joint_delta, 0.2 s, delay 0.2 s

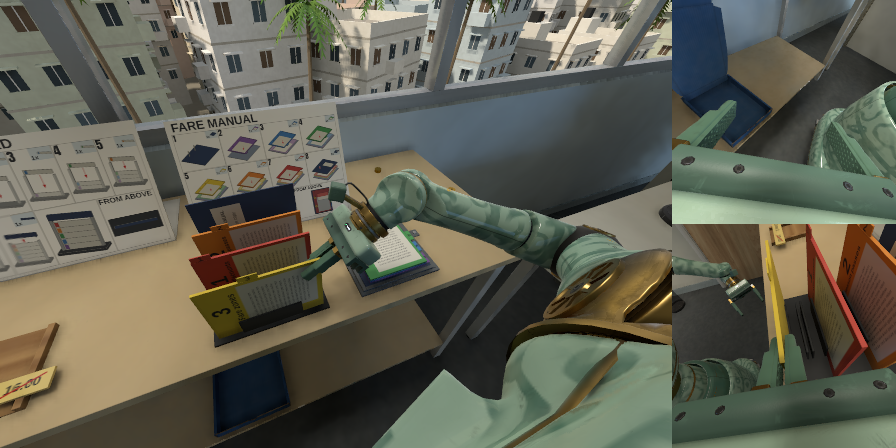R joints 19 61 -14 130 -104 67 -55, 411 -178 930, 23 79 -57, 96 -28 0, 5. L joints 4 38 -19 73 131 -71 88, 361 246 615, 21 -85 -48, -97 -25 1, 110. Torso joints 264. Base. Head -37 43. Camera 163 -50 1303, 58 -44 -69, -61 -80 0

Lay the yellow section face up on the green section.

R451551604513578516480495 L499501500504500501501500 T499 B500500500
